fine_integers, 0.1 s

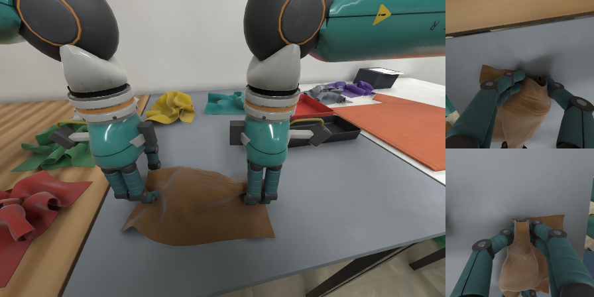R 356 -110 17, -1 0 -100, -98 20 1, 2, tips 0 -9 146, 12 9 147, -12 11 147. L 392 76 17, -1 0 -100, 98 -19 -1, 34, tips 0 49 146, 12 0 146, -12 -4 147. Base. Head -12 38. Camera 192 -18 248, 77 -17 -61, -21 -98 0
35650,-11007,1741,19808,-24299,-69,193,0,-898,14572,1151,894,14667,-1151,1117,14680,39236,7552,1697,-24200,-19947,110,3359,0,4877,14559,1151,37,14647,-1151,-421,14655,0,0,0,-2107,6608

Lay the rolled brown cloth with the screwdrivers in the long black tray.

35688,-11038,1573,19791,-24302,-67,0,0,1336,13359,1152,-941,13814,-1151,-602,13855,39289,7602,1442,-24188,-19952,104,2838,0,4377,14559,1151,237,14547,-1151,-221,14555,-5,15,0,-2115,6604
